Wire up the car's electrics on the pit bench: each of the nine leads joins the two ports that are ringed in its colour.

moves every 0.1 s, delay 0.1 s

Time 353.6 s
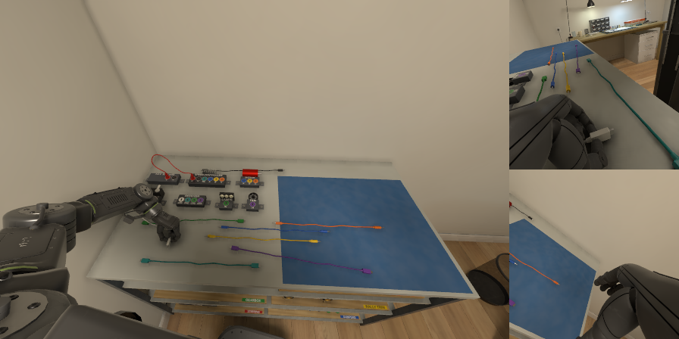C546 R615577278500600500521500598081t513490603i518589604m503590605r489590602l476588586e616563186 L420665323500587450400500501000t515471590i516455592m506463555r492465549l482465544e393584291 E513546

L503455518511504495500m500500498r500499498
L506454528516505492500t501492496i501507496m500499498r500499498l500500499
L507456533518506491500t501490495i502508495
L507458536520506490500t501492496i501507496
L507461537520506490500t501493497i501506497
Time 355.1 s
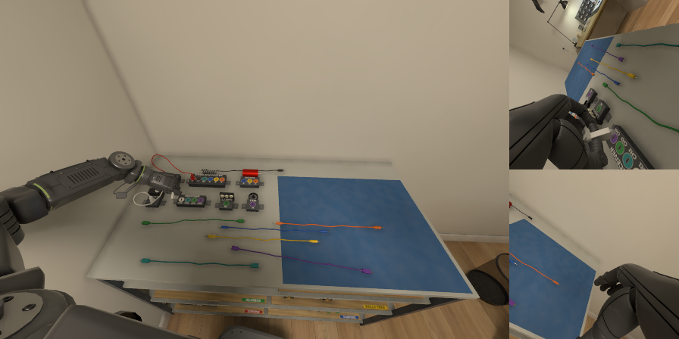C546 R615577278500600500521500598081t513490603i518589604m503590605r489590602l476588586e616563186 L423641359512593535401507515000t515471590i516455592m506462553r492464547l482465543e382571284 E513546

L496509517524496500500t502489494i502510493
L496509516524496501500t502487493i502511493
L496509516524496501500t502486492i503512492
L496510516523497501500
L497518514519497500500
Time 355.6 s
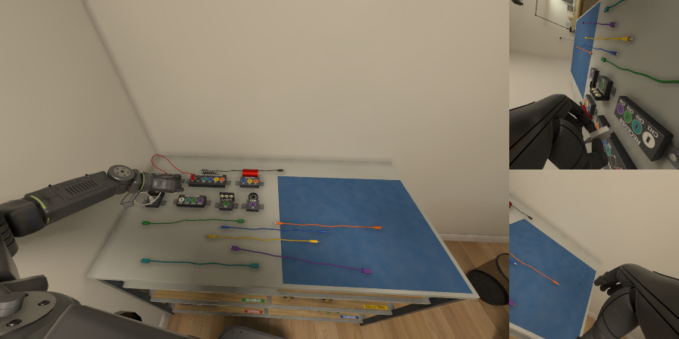C546 R615577278500600500521500598081t513490603i518589604m503590605r489590602l476588586e616563186 L421645367509576565401502511000t515471590i516455592m506462553r492464547l482465543e382575280 E513546

L497526510514498500500t501487493i502511493e511533495
L498530505508498500500t502486492i503512492e513534495
L499528501e513530496
L499519499t502488493i502511493
Lt501492496i501507496
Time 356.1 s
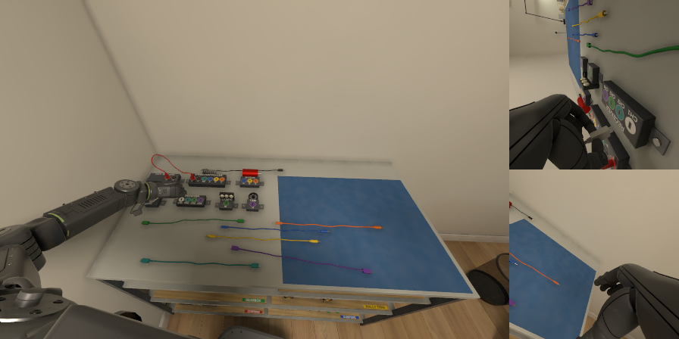C546 R615577278500600500521500598081t513490603i518589604m503590605r489590602l476588586e616563186 L420655370507567574400500509000t515471590i516455592m506462553r492464547l482465543e386587279 E513546

Lt501494497i501506497
hold
hold
L500504500501500501500i501505497
L499509501501500502500t500494497i501504498
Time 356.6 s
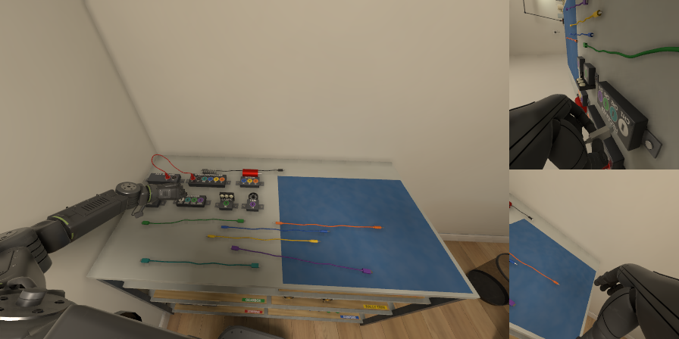C546 R615577278500600500521500598081t513490603i518589604m503590605r489590602l476588586e616563186 L420657370507567574400500509000t515471591i516455592m506462553r492464547l482465543e387588279 E513546

L499510500t500495497e506509500
L499508499e505510499
Lt500495498m500501501e504508497
L500502498r500500501
L501501498
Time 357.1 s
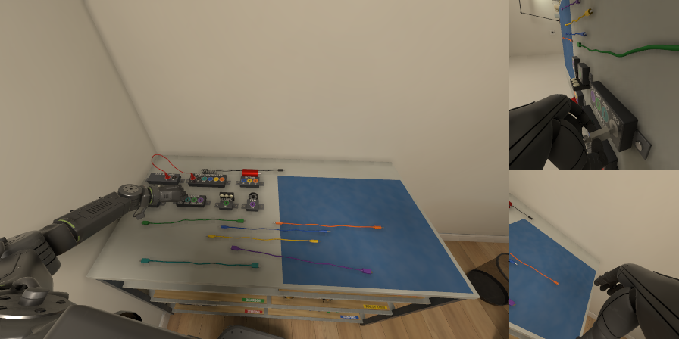C546 R615577278500600500521500598081t513490603i518589604m503590605r489590602l476588586e616563186 L420660370506567574400499509000t514471590i516454592m506463553r492464547l482465543e389591278 E513546

L503501499i500504498m500500501l501500501e502505498
L503501500e503506498
L503501500t502495498e503506498
L501500500t502496498e503505499
L499500500t502495498e503505499
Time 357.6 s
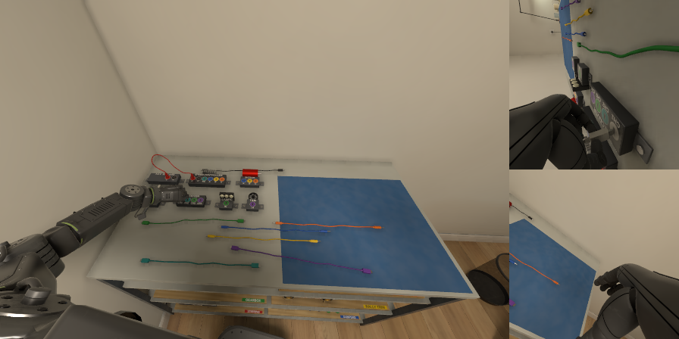C546 R615577278500600500521500598081t513490603i518589604m503590605r489590602l476588586e616563186 L421660371506567574400498509000t514471590i516454592m506463554r492464548l482465544e390593278 E513546

L497501500t502496498i501504498
L496502498
L497502496r500501500
L498501493t502495498i501505498
L499501493t502494498i501506497m500500499r500500499l500500499
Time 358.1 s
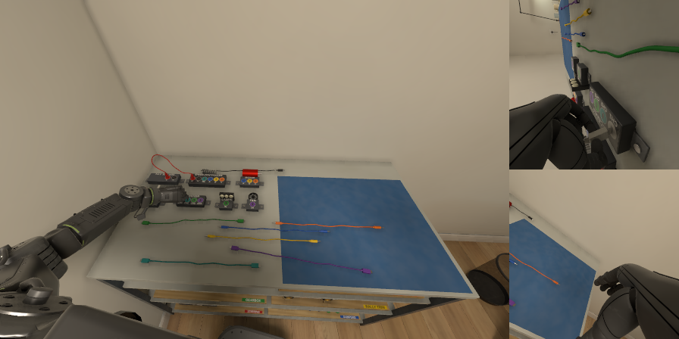C546 R615577278500600500521500598081t513490603i518589604m503590605r489590602l476588586e616563186 L420660370506567574400498509000t515471590i516454592m506463554r492465548l482465544e390594277 E513546

L498501493t502493497
L499501493i501507496
L499501493t501492496i501508495
Lt501491496i502509495
hold
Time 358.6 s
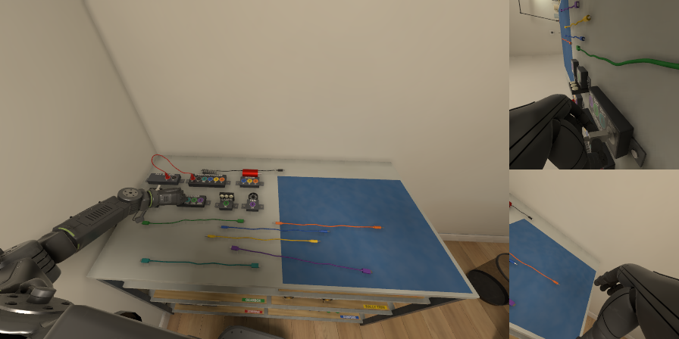C546 R615577278500600500521500598081t513490603i518589604m503590605r489590602l476588586e616563186 L420661368506567574400498509000t515470590i516454592m506463553r492464547l482465543e388594275 E513546

hold
hold
hold
hold
Lt503486492i498514490
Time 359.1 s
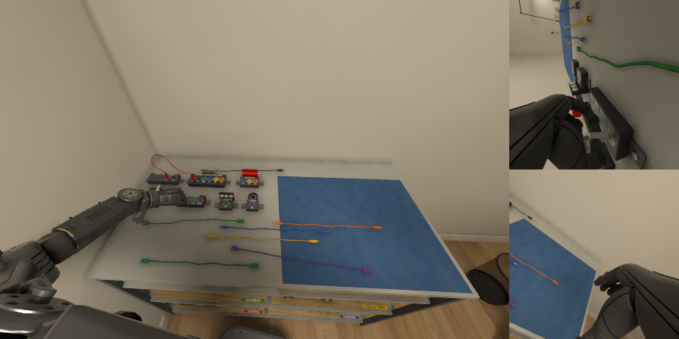C546 R615577278500600500521500598081t513490603i518589604m503590605r489590602l476588586e616563186 L420661367506567574400499509000t514470590i520454592m506463553r492464547l482465543e388594275 E513546

L498500499t504479486i500520484
L498501499500500498500t505477484i501522481
L498502500500500495500t504480487i503520484
L498502500500500495500t504484491i503517488m500499499r500499499l500499499e507510500
L498502501t505482489i504519486e506509500
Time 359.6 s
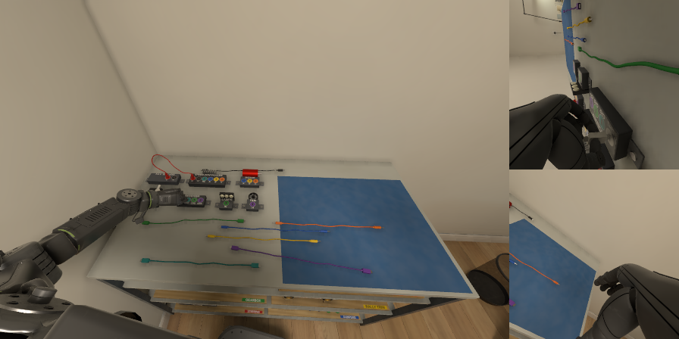C546 R615577278500600500521500598081t513490603i518589604m503590605r489590602l476588586e616563187 L420661368509566574400502509000t512470590i516454593m506462553r492464547l482465543e389595275 E513546

L499502502t505480487i505520484e505507501
L499502503t505478485i505522481
L499502503t506476483i506524479m500501500
L499503503l500501501
hold
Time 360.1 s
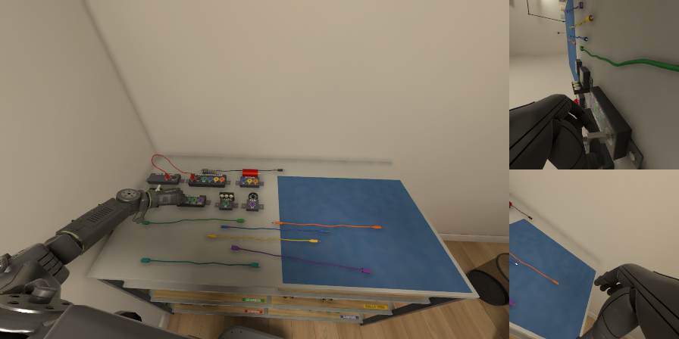C546 R615577278500600500521500598081t513490603i518589604m503590605r489590602l476588586e616563187 L420661369509566574400503509000t512469590i516454593m506462552r492463547l482464542e391597275 E513546

hold
hold
L498503501495500498500
L497504502492500495500
L497505502492500495500
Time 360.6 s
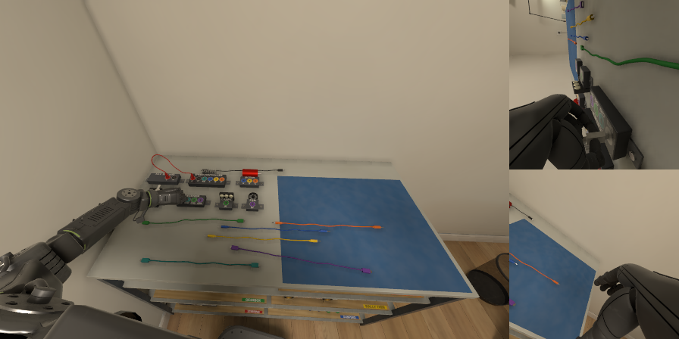C546 R615577278500600500521500598081t513490603i518589604m503590605r489590602l476588586e616563187 L420661369511569572401506509000t512469590i516453593m506462552r492463547l481465543e391597277 E513546

L497507501t506477484i506523480
hold
L497505500
hold
hold
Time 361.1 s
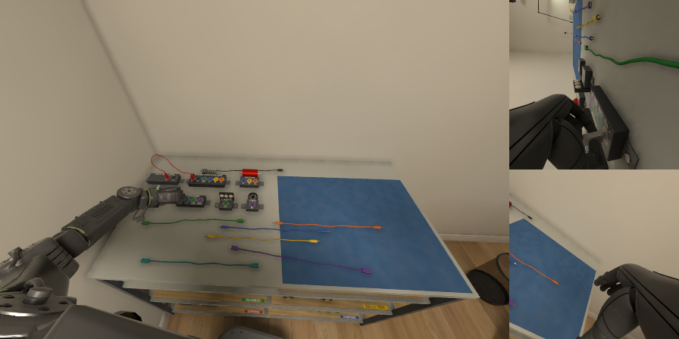C546 R615577278500600500521500598081t513490603i518589604m503590605r489590602l476588586e616563187 L419663369513571569401509509000t511469590i515453593m506462552r492463547l481465543e393597278 E513546

hold
L497504498500500502500t507477483i506524478
L497506497500500503500
hold
hold
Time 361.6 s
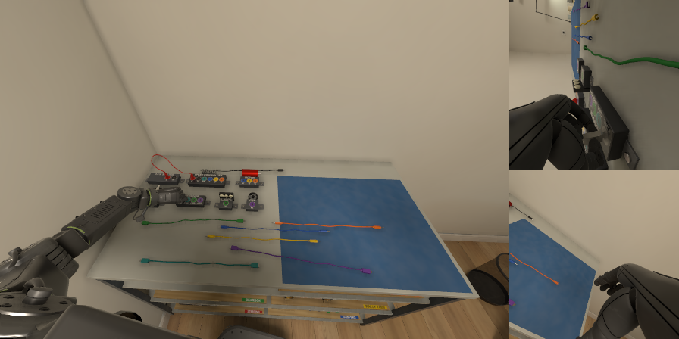C546 R615577278500600500521500598081t513490603i518589604m503590605r489590602l476588586e615563187 L419663369511571569401507509000t511468590i515453594m506462552r492463547l481465543e392597278 E513546

hold
L496505497
hold
hold
L495505496499500498500
L495506496499500495500
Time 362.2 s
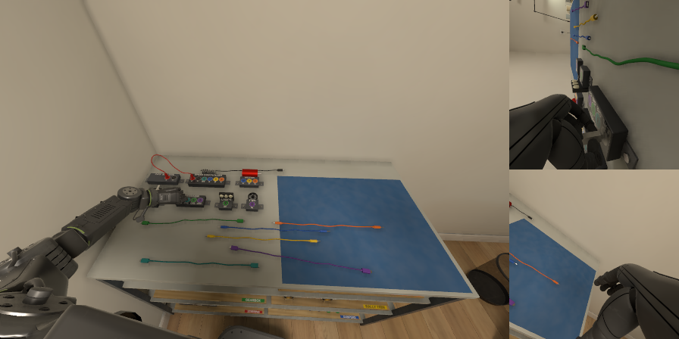C546 R615577278500600500521500598081t513490603i518589604m503590605r489590602l476588586e615563187 L419663369511572569401507508000t510468590i515452594m506462552r492463547l481465543e392597278 E513546

L495506496499500495500
hold
hold
Li506526477
hold
hold
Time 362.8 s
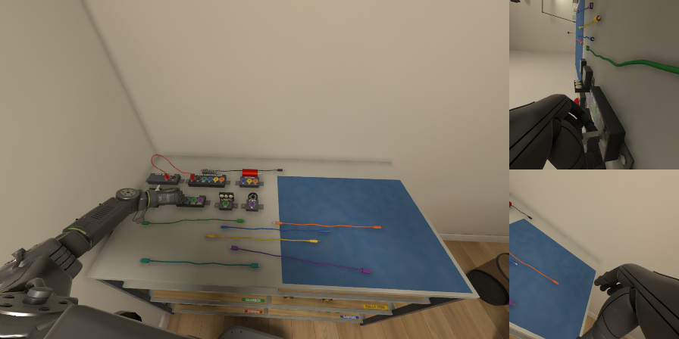C546 R615577278500600500521500598081t513490603i518589604m503590605r489590602l476588586e615563186 L419663368514571569401512508000t510467589i515452594m506462552r492463547l481465543e393598278 E513546

L496505496
L496506496
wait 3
L495507496499501499500t509477482i507528474
L495509495499500498500
L495509495499500498500t509476481i507528473
hold
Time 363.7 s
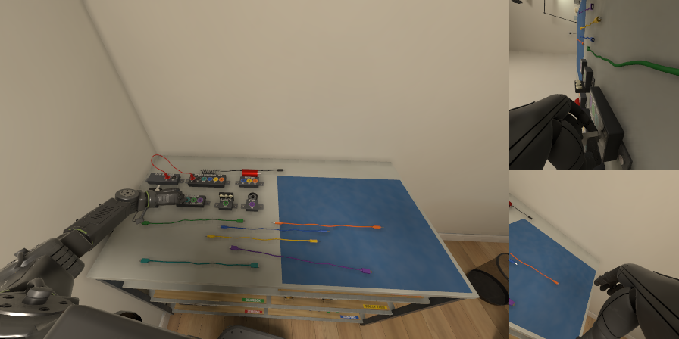C546 R615577278500600500521500598081t513490603i518589604m503590605r489590602l476588586e615563187 L418664368516571568401514508000t509466589i515451594m506462552r492463547l481465543e394599278 E513546

hold
hold
L496508496499501499500t510476480i508531470
L495509495499501498500i509531469
L495509495499500498500t511476479
L496509495499500499500
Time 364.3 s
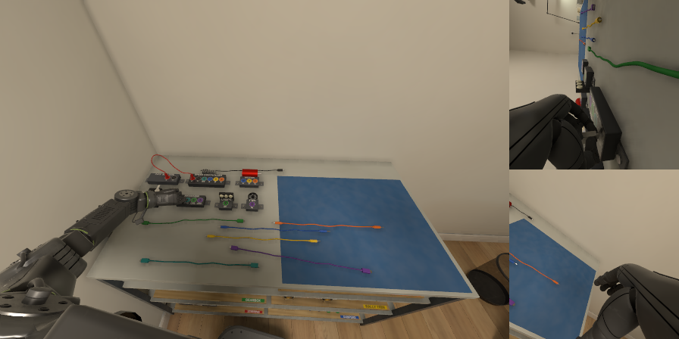C546 R615577278500600500521500598081t513490603i518589604m503590605r489590602l476588586e615563187 L418664368518571568402516508000t509464589i515449594m505462552r492463547l481465543e395600279 E513546

hold
hold
hold
L499504497t510479482i508531472m500500501r500501501
L500500499501500500500t508489492i505521485m500501504r499500502l501501503
L500499499t506503500i501506495m500501507r500504505l501502506
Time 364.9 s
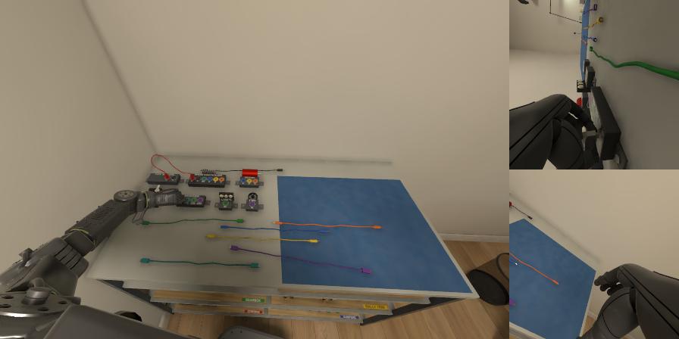C546 R615577278500600500521500598081t513490603i518589604m503590605r489590602l476588586e615563187 L418664368518571568402517508000t509464589i515449594m505463553r492464548l482466544e395600279 E513546

L500498499501500501500t505508501i500499497r500502507l500501504
L502491501501501505500t505509501m500500504
L505484503502501508500t503507501m500500503l500500501
L508481505503501509500t501503501r500500502l501501502
L507483504t500500501m500500502
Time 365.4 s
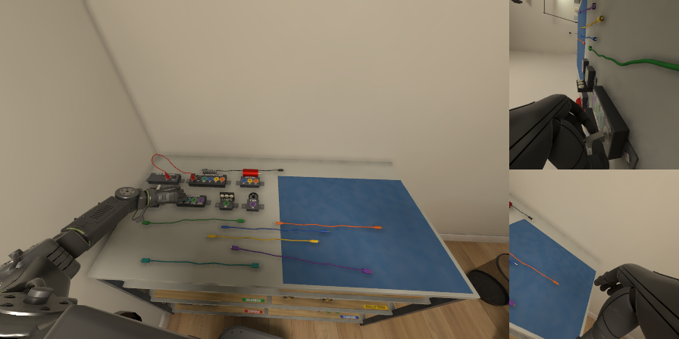C546 R615577278500600500521500598081t513490603i518589604m503590605r489590602l476588586e616563186 L420660369513571569401510509005t515474590i515448591m506464561r492466555l482467549e392597277 E513546

L505489502502500504500m500500502
hold
hold
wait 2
L499499501
L498499502
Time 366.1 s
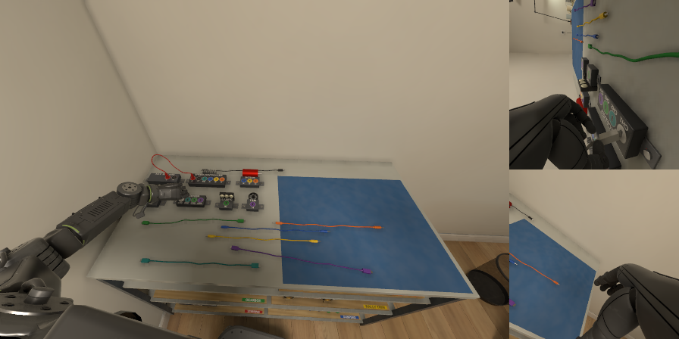C546 R615577278500600500521500598081t513490603i518589604m503590605r489590602l476588586e616563186 L421658370511570570401506509005t515473591i515448591m506464562r492466556l482468550e391595277 E513546

hold
hold
hold
hold
Lt500495499i501505500
hold
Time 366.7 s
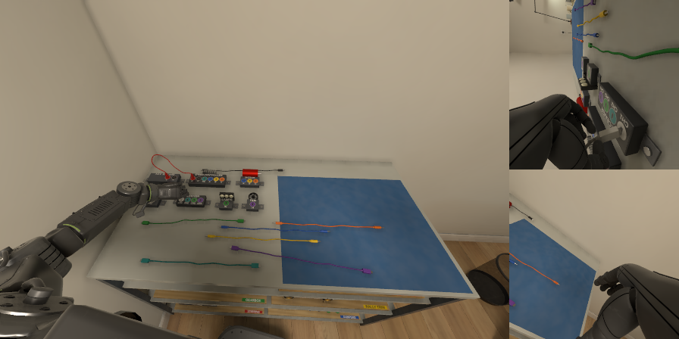C546 R615577278500600500521500598081t513490603i518589604m503590605r489590602l476588586e616563186 L421658371511570570401507509001t515471591i515450592m506464562r492466556l482468550e391595277 E513546

Li501505500
Lt499497500i500505500
Lt499502500i500505500
Lt500499499i500503499
Lt501493496i502507495m500500498r500500498l500499499
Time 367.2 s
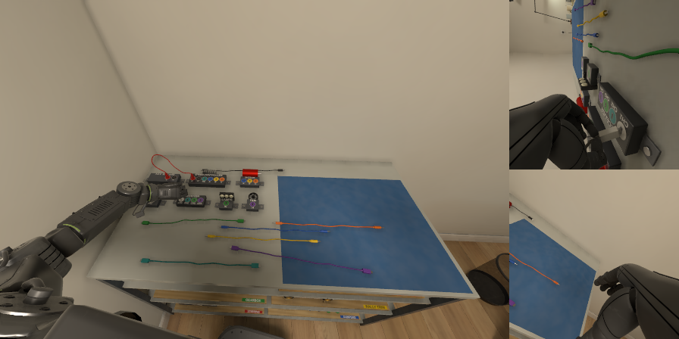C546 R615577278500600500521500598081t513490603i518589604m503590605r489590602l476588586e616563186 L421658371511570570401507509000t514470591i516456592m506464562r492466556l482468550e391595277 E513546

Lt502487494i502510493m500500497l501500498
Lt502487493i502511493r500500497
Lt501488494i501510494m500500497l501500498
L499500497t501492496i501507496m500500497r500500498l500500498
L499500495t501494497i501506497r500500498l500500498
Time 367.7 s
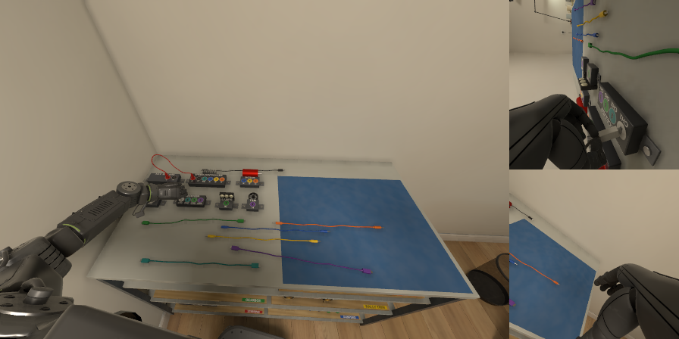C546 R615577278500600500521500598081t513490603i518589604m503590605r489590602l476588586e616563186 L421657371511570570401507509000t514469591i516456592m506463558r492466553l483467547e391595277 E513546

L499500493t501493496i501506496m500500497r500500498l500500498
L498501492t501492496i500507496r500500498
L498501493t501491495i501508495m500500497r500500498l500499498
Lt502490494i502509494r500500498
Lt502489494i502510494m500499498r500499498
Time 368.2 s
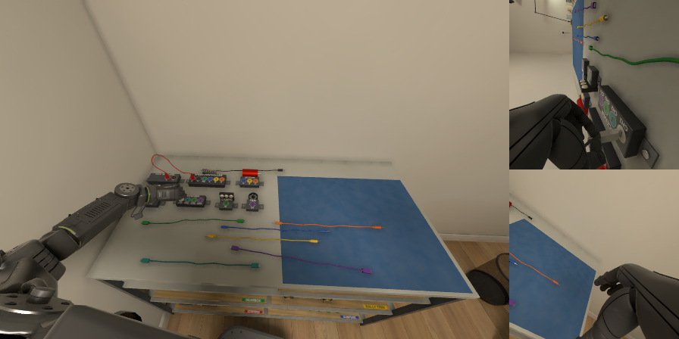C546 R615577278500600500521500598081t513490603i518589604m503590605r489590602l476588586e616563186 L420657369511570571401507509000t514469590i516456592m506463554r492466550l482467544e389595275 E513546

Lt502487493i502511492l500499499
Lr500499499
Lr500499499
Lt503485491i503514490l500499500
L499502498t504481487i504518486
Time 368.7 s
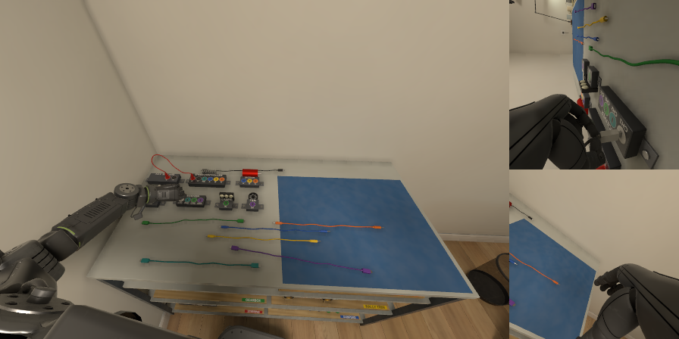C546 R615577278500600500521500598081t513490603i518589604m503590605r489590602l476588586e616563187 L420657369511570571401507509000t513468591i516455592m506462553r492465548l482465543e389595275 E513546

L498503498r499499499
L498505498t504480487
L498508499
L499510499
L499512499
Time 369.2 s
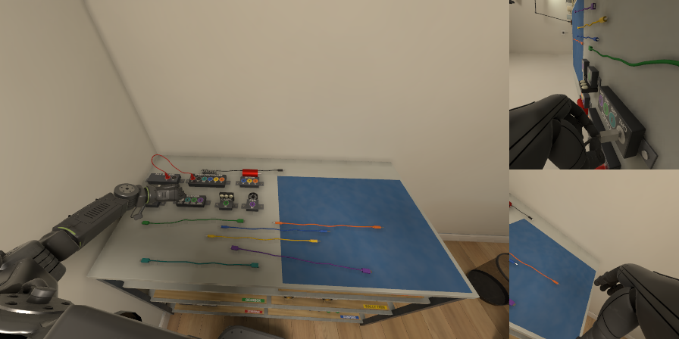C546 R615577278500600500521500598081t513490603i518589604m503590605r489590602l476588586e615563187 L420657369511570571401507509000t513468591i516455592m506462553r491464547l482465543e389595276 E513546

L499514499499501500500
L498515500
hold
hold
hold
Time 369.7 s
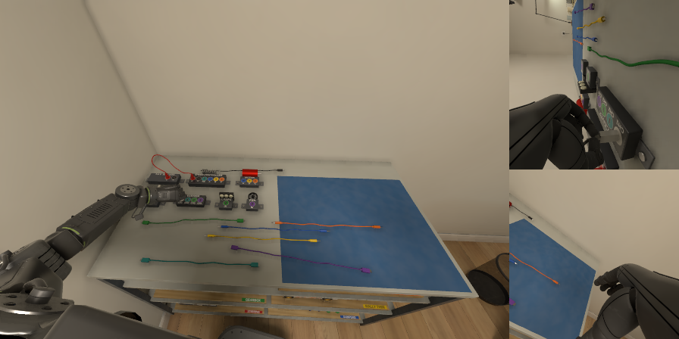C546 R615578278500600500522500598081t513490603i518589604m503590605r489590602l476588586e615563188 L420658370512570571401507509000t512467590i516455591m506462553r491464547l482465543e390596278 E513546

hold
L499506499
L500500499500500500500t505487492i503512492m500500502r500500501l500500501
L500499499t503500499i500499498m500501506r500502505l501502504
L500498499t503509500i499490500m500501505l500501504
L500497497t502511501i498488501m500501507r500501506l500501503
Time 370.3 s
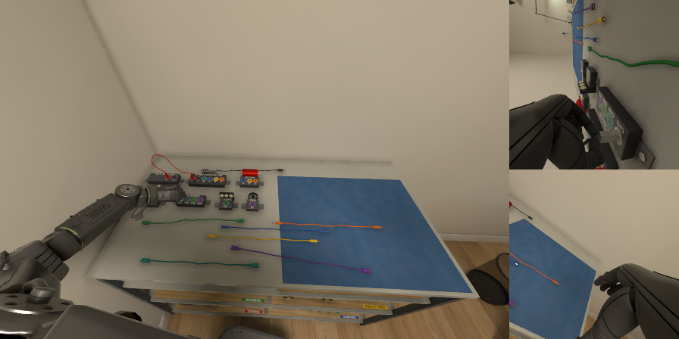C546 R615577278500600500521500598081t513490603i518589604m503590605r489590602l476588586e616563186 L421658368512570570401507509000t513469590i516453590m506463558r491466551l482466546e390596275 E513546

L500495496t501512501i498489501
L499491495t500505500i499496500r500501502l500500501
L499488495t500501500r500500502l500500501
L498486495i500501500l500500501
L499486495t500499500l501500501
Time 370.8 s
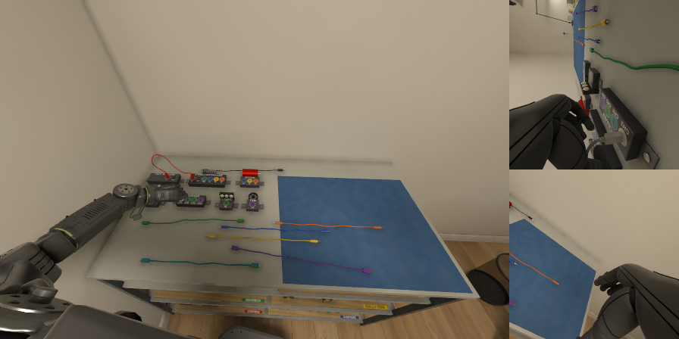C546 R615577278500600500521500598081t513490603i518589604m503590605r489590602l476588586e616563186 L420655367512570571401507509012t514478591i514443591m506464562r491466555l481466548e387593273 E513546

L499490496
L500494498
Ll500500501
hold
hold
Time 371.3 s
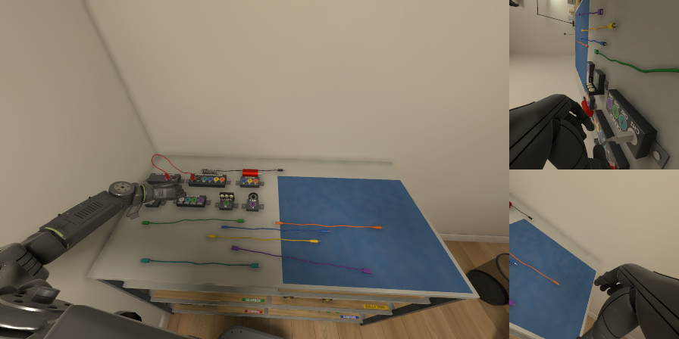C546 R615577278500600500521500598081t513490603i518589604m503590605r489590602l476588586e616563187 L420652366512570571401507509011t514478590i514444591m506464562r491466556l482466549e386592273 E513546

L498487493l500501501
L498474488e482475492
L504465489496498500500
L512466495491495501500
L520475506486492501500l501500500
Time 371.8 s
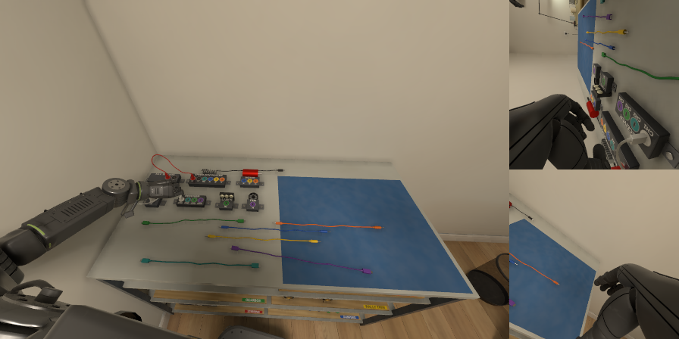C546 R615577278500600500522500598081t513490603i518589604m503590605r489590602l476588586e616563187 L422643364510573568400507507011t514478590i514444591m506464562r491466556l482467550e380582271 E513546

L526484515483489502500
L529490521481488502500
L530492524481487502500
L530493523481486502500
L530492520481486502500
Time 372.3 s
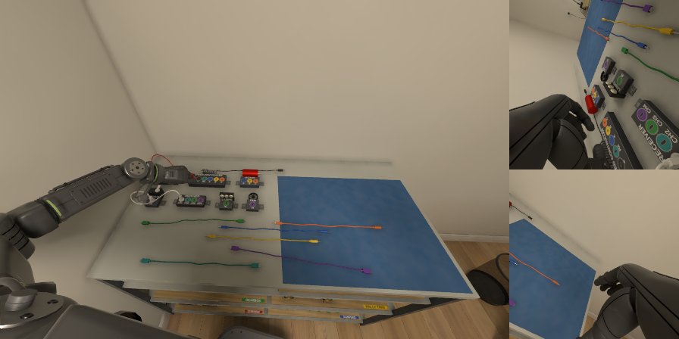C546 R615577278500600500521500598081t513490603i518589604m503590605r489590602l476588586e616563186 L433639371497588547401503488011t514478590i514444591m506464562r491466556l482467550e385579284 E513546

L530491509485485500500
L529490497490484498500
L527489478497482495500
L525487463502480493500
L525486451505480491500
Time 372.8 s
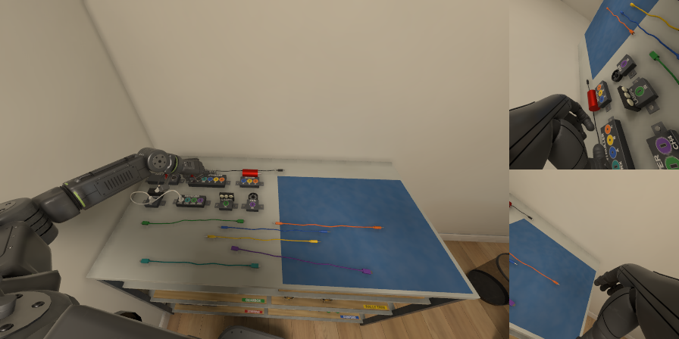C546 R615577278500600500521500598081t513490603i518589604m503590605r489590602l476588586e616563186 L444635368490594534407503464011t514478590i514444591m506464562r491466556l482467550e386578286 E513546

L526485448507480491500
L524486451507482491500
L522487458506484492500
L514491473504489494500
L507495486
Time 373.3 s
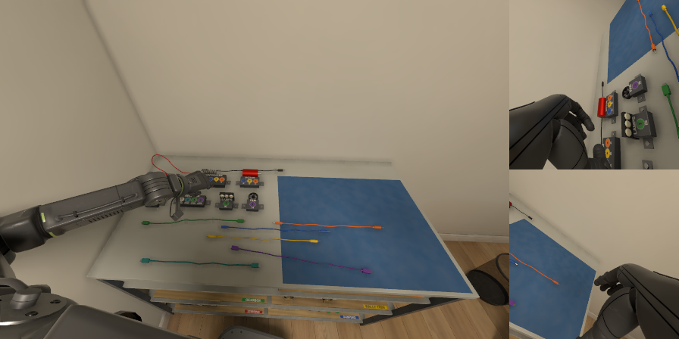C546 R615577278500600500521500598081t513490603i518589604m503590605r489590602l476588586e616563187 L454630350491591540420517443011t514478590i514444591m506464562r491466556l482467550e380576277 E513546

hold
hold
hold
B499500500
B490499500
B475497499
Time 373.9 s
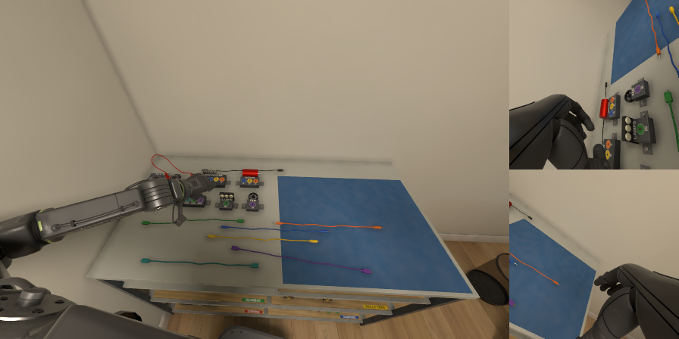C546 R615577278500600500521500598081t513490603i518589604m503590605r489590602l476588586e616563185 L454629348492591540421518442011t514478590i514444591m506464562r491466556l482467550e379577274 E513546

L499498496501500500500 B461495499
B456494499
B459494499
B472496499
B488498500
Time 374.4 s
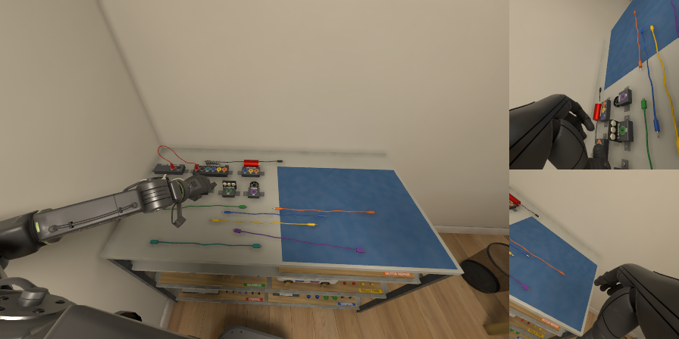C545 R615577278500600501522499598081t513490603i518589604m503590605r489590602l476588586e616563188 L454629349492591541421519442011t514478590i514444591m506464562r491466556l482467550e380577278 E513546

hold
hold
hold
hold
hold
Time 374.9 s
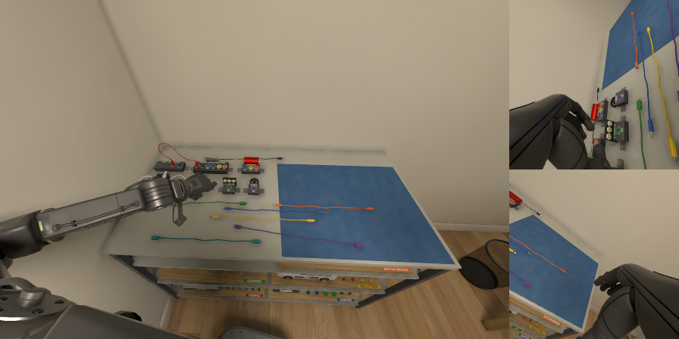C546 R615578277500600499521501598081t513490603i518589604m503590605r489590602l476588586e616563184 L454630348492591540421518442011t514478590i514444591m506464562r491466556l482467550e379576274 E513546

hold
hold
hold
hold
hold
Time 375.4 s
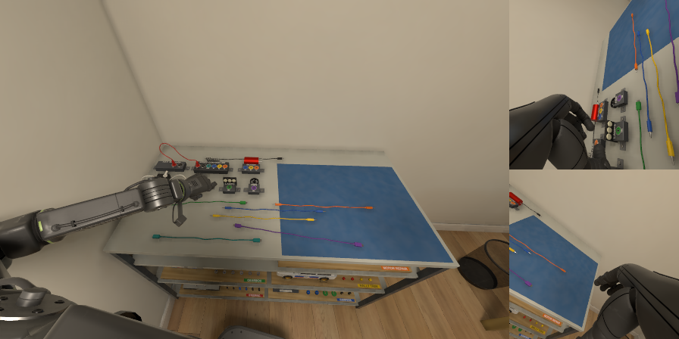C546 R615577278500600500521500598081t513490603i518589604m503590605r489590602l476588586e616563186 L454630349492591540421519442011t514478590i514444591m506464562r491466556l482467550e380577275 E513546

hold
hold
L501500499499500499500
L508503497497498497500
L518507491493495493500e506506508
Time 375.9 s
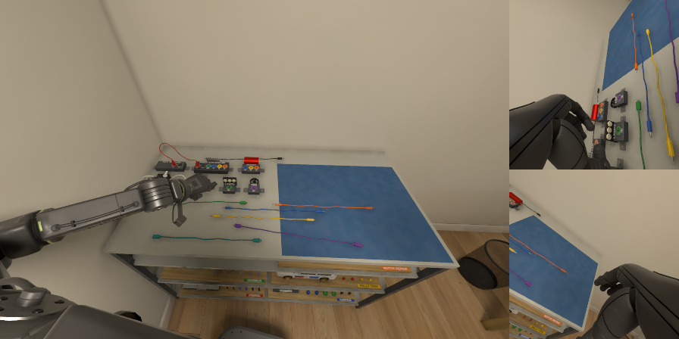C546 R615577278500600500521500598081t513490603i518589604m503590605r489590602l476588586e616563187 L455629349492591540421519442011t514478590i514444591m506464562r491466556l482467550e380577276 E513546

L531510484488492488500e511510514
L544512477484489484500e516511521
L556513470479486481500e522513527
L564512465476483480500e527511534
L568510460475482480500e533506541
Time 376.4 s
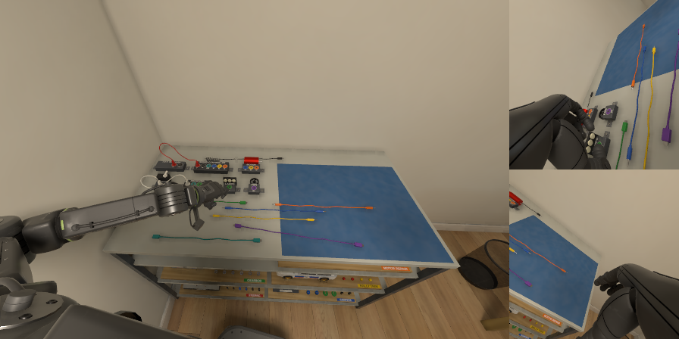C546 R615577278500600500521500598081t513490603i518589604m503590605r489590602l476588586e616563187 L475635338509598516437519424011t514478590i514444591m506464562r491466556l482467550e387582285 E513546

L565508458476481483500e537500545
L557506458477480486500e540491547
L545505460480479489500e542482547
L531505466484478492500e542474545
L516506475489478495500e539468540
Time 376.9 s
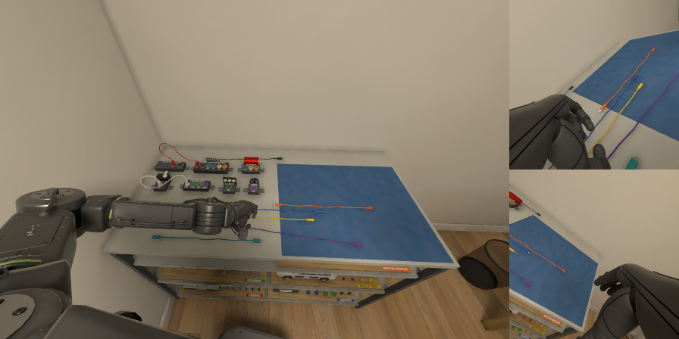C546 R615577278500600500522500598081t513490603i518589604m503590605r489590602l476588586e616563186 L497638322528596493462504408011t514478590i514444591m506464562r491466556l482467550e404579304 E513546

L503505485494479497500e537464534
L494504493497480499500e533464528
L489502499500483499500e527467521
L488500502501486499500e521473515
L490499503502491500500e514482509
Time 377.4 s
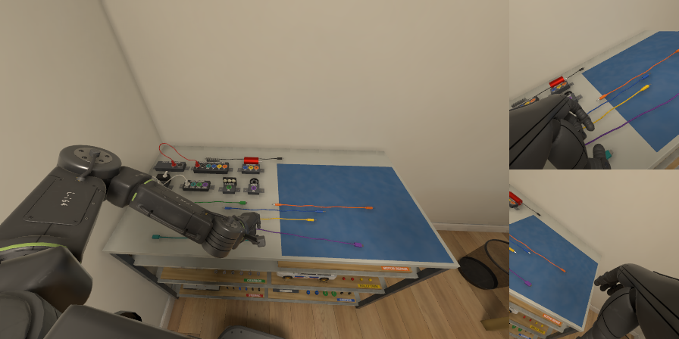C546 R615577278500600500521500598081t513490603i518589604m503590605r489590602l476588586e616563186 L498640318534594496490499401011t514478590i514444591m506464562r491466556l482467550e416565315 E513546

L493499502501495500500e508489505
hold
hold
L499500499
hold
